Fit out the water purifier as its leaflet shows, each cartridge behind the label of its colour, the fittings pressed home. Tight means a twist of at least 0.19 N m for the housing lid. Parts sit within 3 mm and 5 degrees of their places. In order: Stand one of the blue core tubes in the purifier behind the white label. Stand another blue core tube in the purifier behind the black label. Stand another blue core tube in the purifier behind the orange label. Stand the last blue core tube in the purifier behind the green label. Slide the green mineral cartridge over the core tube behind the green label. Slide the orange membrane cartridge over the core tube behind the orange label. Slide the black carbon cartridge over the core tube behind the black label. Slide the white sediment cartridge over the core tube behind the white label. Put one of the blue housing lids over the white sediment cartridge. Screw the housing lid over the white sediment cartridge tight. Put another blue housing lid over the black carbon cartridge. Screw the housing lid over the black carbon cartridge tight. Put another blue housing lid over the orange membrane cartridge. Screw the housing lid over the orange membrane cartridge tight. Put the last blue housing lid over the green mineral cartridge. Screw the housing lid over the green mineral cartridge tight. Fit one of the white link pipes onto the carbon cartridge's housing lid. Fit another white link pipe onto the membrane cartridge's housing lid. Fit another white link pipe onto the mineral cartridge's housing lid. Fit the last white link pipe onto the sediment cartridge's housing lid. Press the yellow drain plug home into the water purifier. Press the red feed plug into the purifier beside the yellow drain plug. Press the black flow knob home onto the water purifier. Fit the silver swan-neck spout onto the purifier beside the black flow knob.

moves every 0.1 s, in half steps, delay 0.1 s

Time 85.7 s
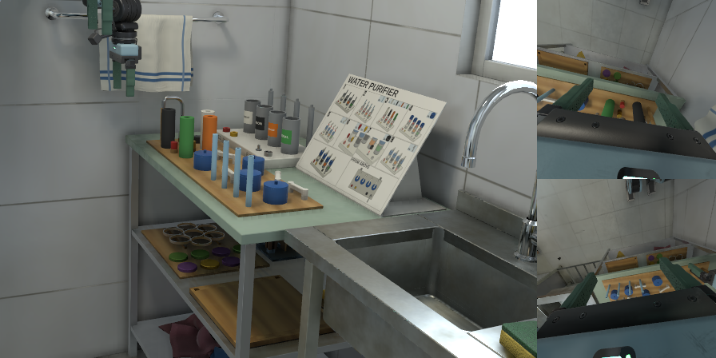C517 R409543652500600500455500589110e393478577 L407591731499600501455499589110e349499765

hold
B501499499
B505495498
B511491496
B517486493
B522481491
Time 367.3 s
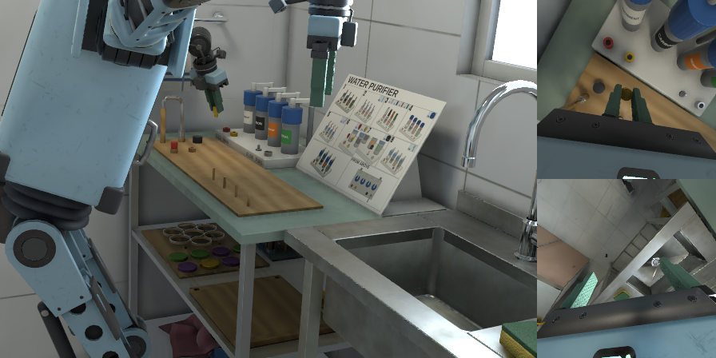C517 R524553534500600500519500598110e477502473 L472609783526594524568499427018e391529747

L525538534
L509544514
L501534504
L498518501
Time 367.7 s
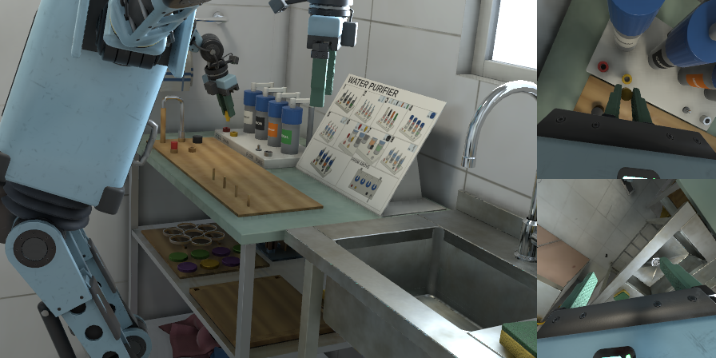C517 R524553534500600500519500598110e477502473 L477616789527593523565500424018e398532748

L499508498
hold
hold
hold
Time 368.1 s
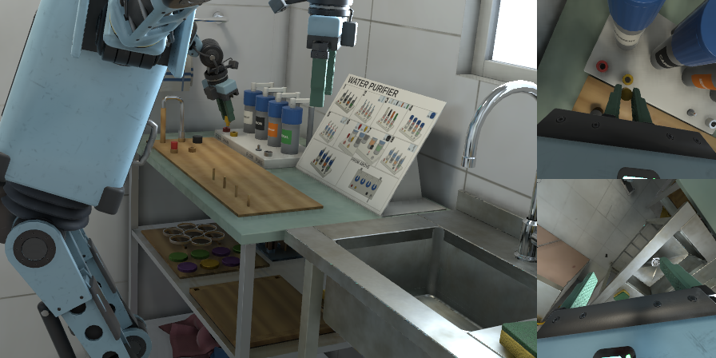C517 R524553534500600500519500598110e477502473 L477618789527593523565500424018e398532748

hold
L511508507
L521516516
L523524517501500502500
L520526514
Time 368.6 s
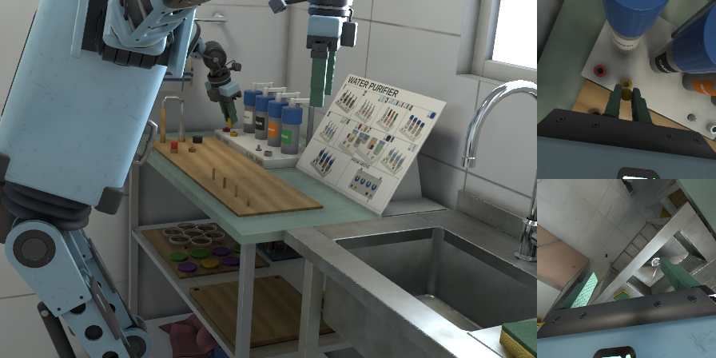C517 R524553534500600500519500598110e477502473 L481621791527594523565500424018e403535749

L511526507
L503522503
L500516500
L500510500
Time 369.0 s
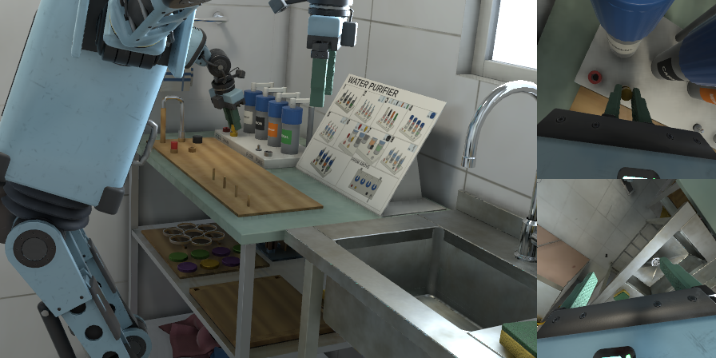C517 R524553534500600500519500598110e477502473 L482626792527593524565501424018e406538750

hold
hold
L500514500
L500522500
L500528500
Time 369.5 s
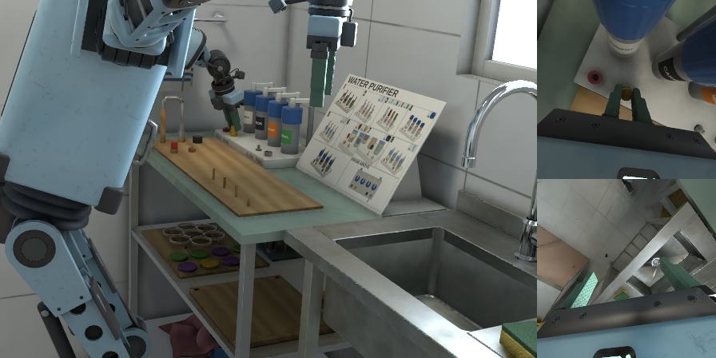C517 R524553534500600500519500598110e477501473 L482626792527593524565500424018e406538750

L500532500
hold
hold
L500520500
L500510500
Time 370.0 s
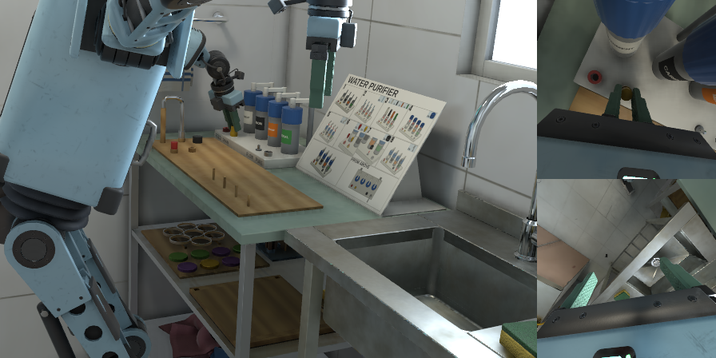C517 R524553533500600500519500598110e477502473 L482626792527593524565500424018e406538749

L500508500
hold
hold
hold
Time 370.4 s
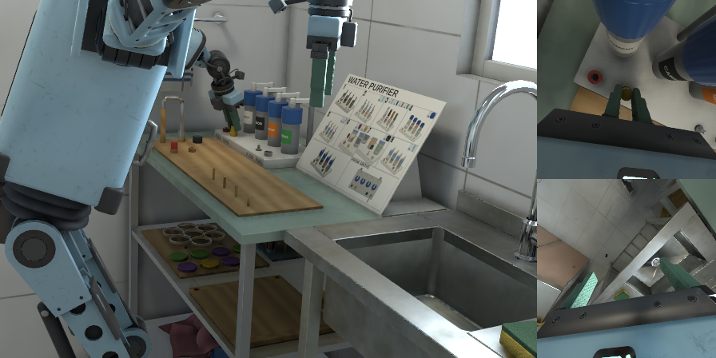C517 R524553534500600500519500598110e477502473 L482626792527593524565500424018e406538750

L500504500
L500500500
L500498500
L502496499
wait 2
L500498500
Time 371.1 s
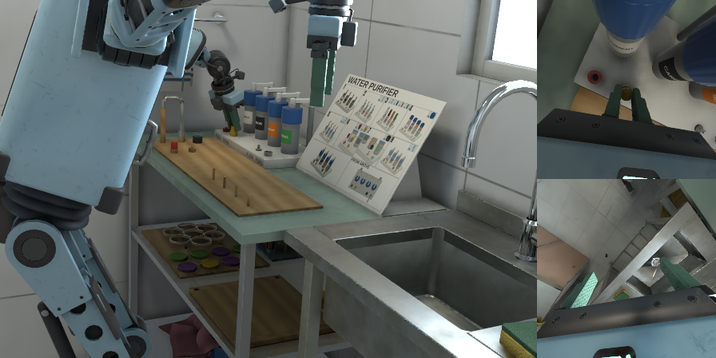C517 R524553534500600500519500598110e477502473 L482626792527593523565500424018e406538750

L500502500500500500515
hold
hold
hold
hold
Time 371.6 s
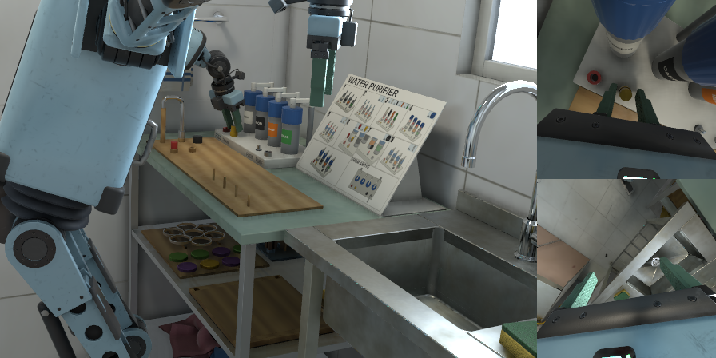C517 R524553534500600500519500598110e477502473 L482626793527593523565500424033e406538750

hold
L499484498
L499466498
L490444491
L480434480500500500505
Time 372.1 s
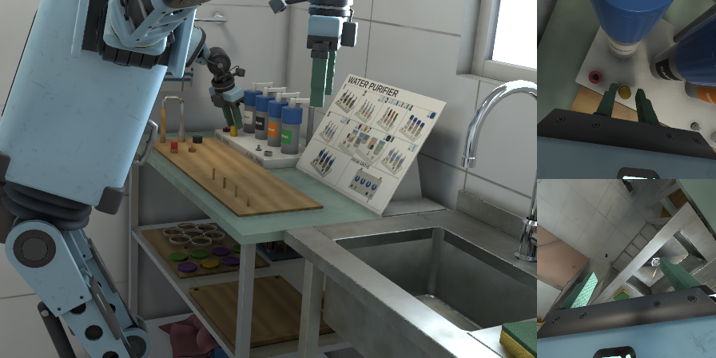C517 R524553534500600500519500598110e477502473 L482621792527593524565500424033e403535749

L457434458
L437446438e419458476
L424462425e414456467
L420476418e418458462
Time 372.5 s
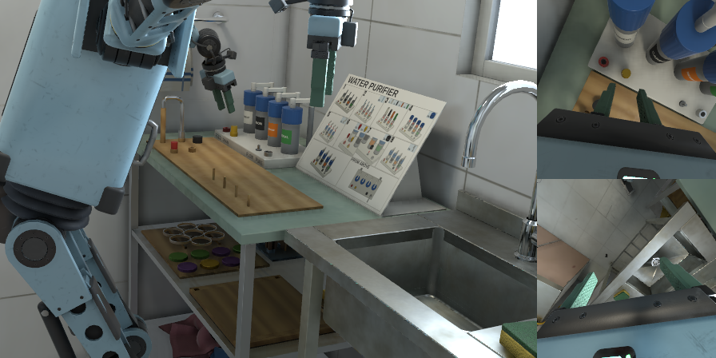C517 R524553534500600500519500598110e477502473 L471608782527593524565500424038e386526744

L416488415e418458455
L414500414
L416512415
L422526420499500503500
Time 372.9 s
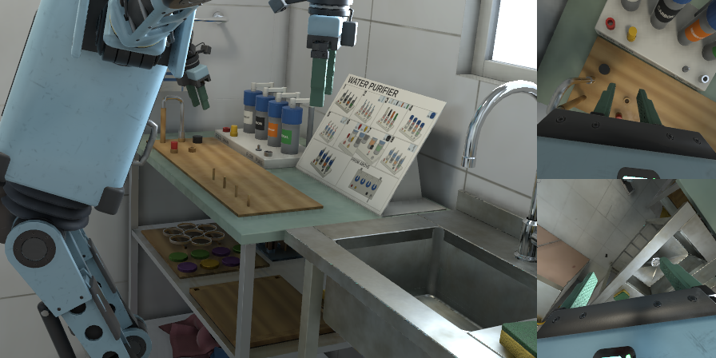C517 R524553534500600500519500598110e477502473 L453606764527593524565500424038e369516734

L440544439
L460556459
L480554480e499520504
L494544494e506522511
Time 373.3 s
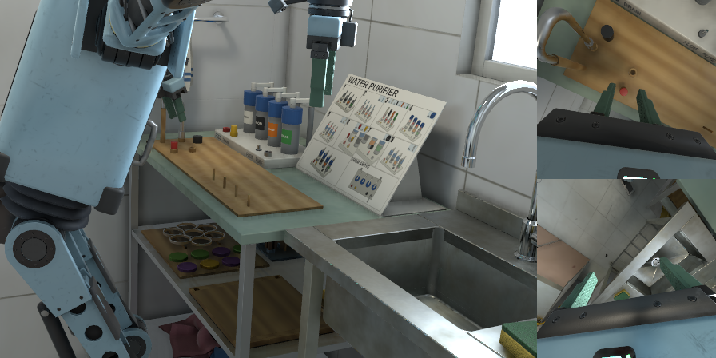C517 R524553534500600500519500598110e477502473 L441615752527593524565501424038e366517732

L497528499e507516508
L499514498
L500506500
hold
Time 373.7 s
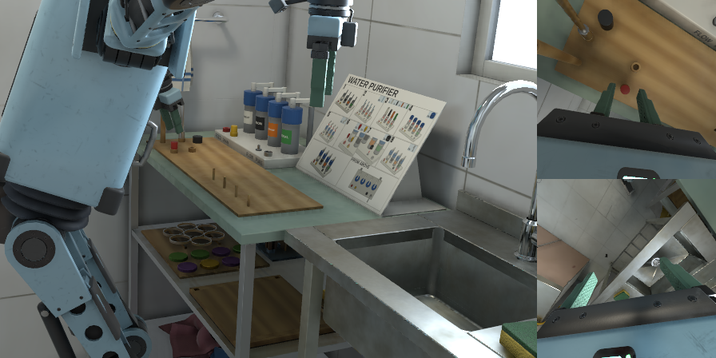C517 R524553534500600500519500598110e477502473 L441620752527593524565501424038e367519733

hold
hold
hold
L500520500499502498500
L501538502
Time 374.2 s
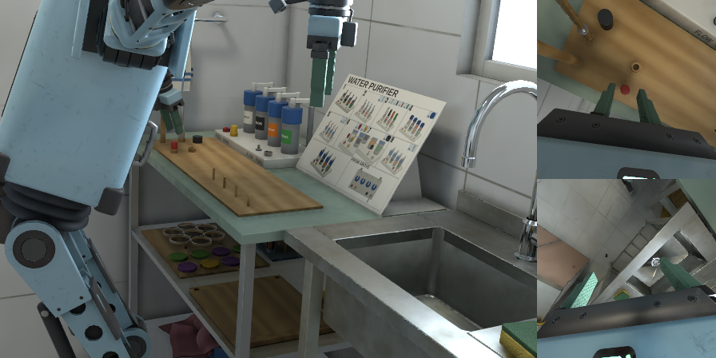C517 R524553534500600500519500598110e477502473 L440622752527593523565500424038e367520733

L501544502
L501540502
L500528500
L500516500
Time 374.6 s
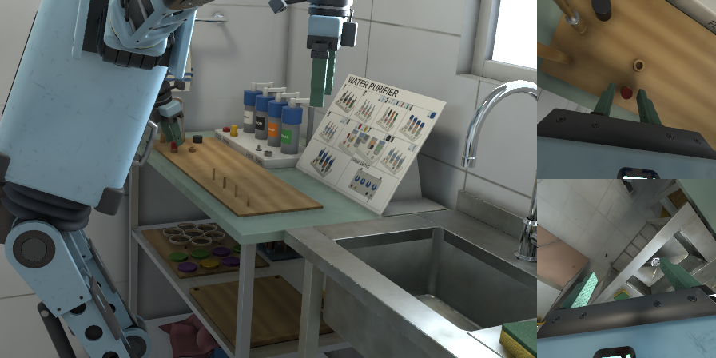C517 R524553534500600500519500598110e477502473 L441630753527593523564500424038e371524736

L500506500
hold
hold
L500500500500500500462
hold
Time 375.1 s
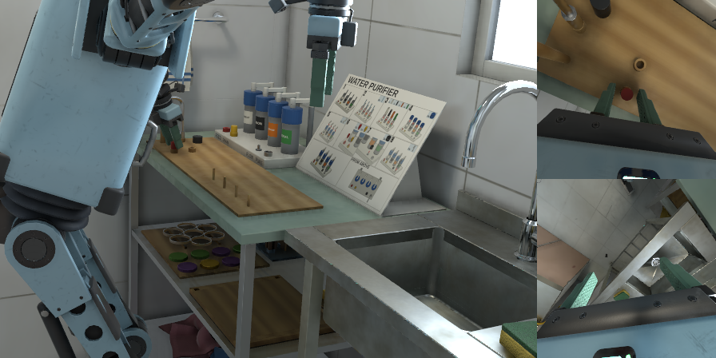C517 R524553534500600500519500598110e477502473 L441631753527593523565500424037e371524737

hold
hold
hold
hold
L500484500
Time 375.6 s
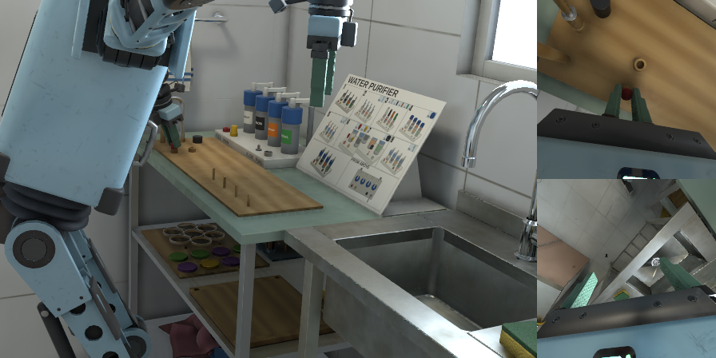C517 R524553534500600500519500598110e477502473 L441631753527593523565500424018e371524737

L501466502
L505444509500498500500
L514430522
L531428550500494500500
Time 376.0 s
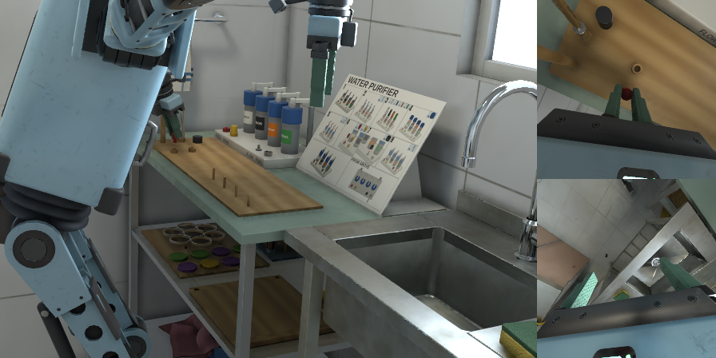C517 R524553534500600500519500598110e477502473 L442620755527593523565500424018e368519734

L544436575500488500500e515498512
L555448588500486500500
L561460597500484500500
L561472599500482500500
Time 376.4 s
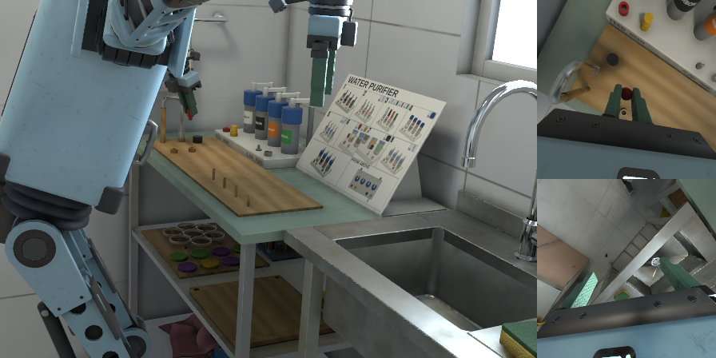C517 R524553534500600500519500598110e477501473 L454609773525594525573500431018e375520739

L561478599500480500500
L561492599502482499500
L557508592502484499500
L545530571502490499500
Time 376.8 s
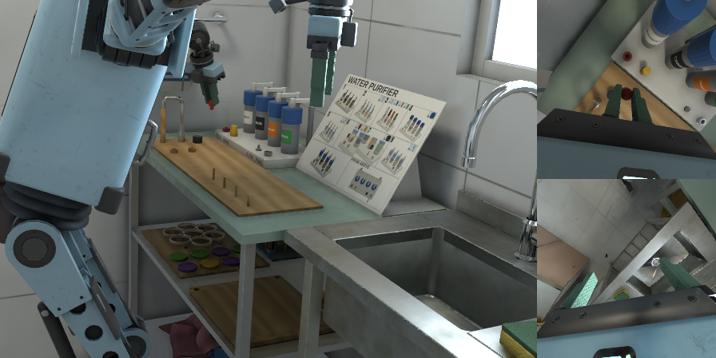C517 R524553534500600500519500598110e477502473 L467607794521594528581499441018e390528746

L530546549
L514548527502498499500
L503542509
L498530501
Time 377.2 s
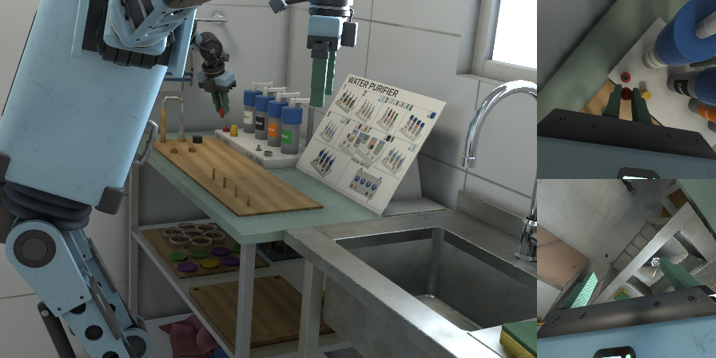C517 R524553534500600500519500598110e477502473 L472616800521593529582499443018e399533749

L498516501
L500506500
hold
hold
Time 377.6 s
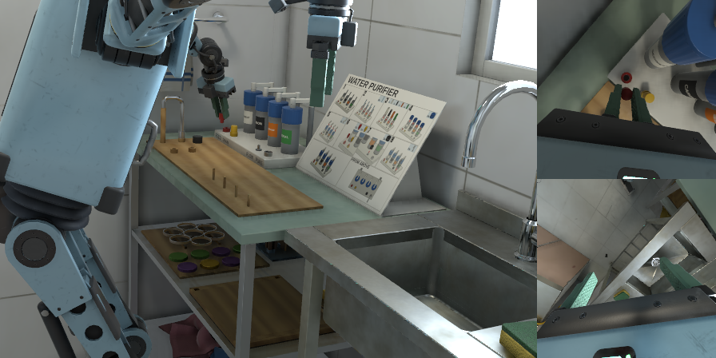C517 R524553534500600500519500598110e477502473 L472618800521593529582499443018e400534749

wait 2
L507506512
L513514525501500502500
L516520526
L514524522
